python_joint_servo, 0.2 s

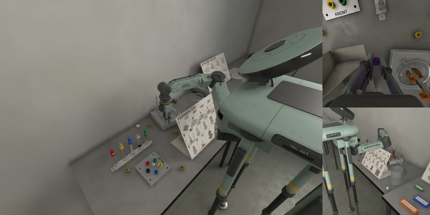R joints 52 107 -79 121 114 -91 -9, 597 83 150, -8 2 -100, 98 -18 -8, 15. Torso joints 614. Base. Camera 31 601 862, 61 -51 -61, -67 -74 -4
arm.servo_j([0.909, 1.859, -1.386, 2.107, 1.996, -1.584, -0.163])
arm.gripper.move(0.015)
torso.move(0.614)
base.move(0.000, 0.000, 0.000)

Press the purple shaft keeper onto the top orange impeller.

arm.servo_j([0.984, 1.868, -1.342, 2.026, 2.018, -1.660, -0.290])
arm.gripper.move(0.000)
torso.move(0.615)
